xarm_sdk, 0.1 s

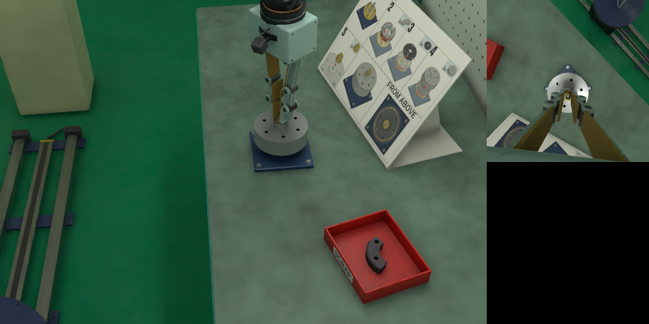R 881 165 125, 0 0 -100, -59 81 0, 18. Camera 725 -929 999, 4 73 -68, 100 -9 -3
arm.set_servo_cartesian([880.6, 165.2, 125.5, -179.9, 0.1, -143.7])
arm.set_gripper_position(87)

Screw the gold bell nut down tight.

arm.set_servo_cartesian([880.5, 165.2, 125.6, -179.8, 0.1, -164.2])
arm.set_gripper_position(1)
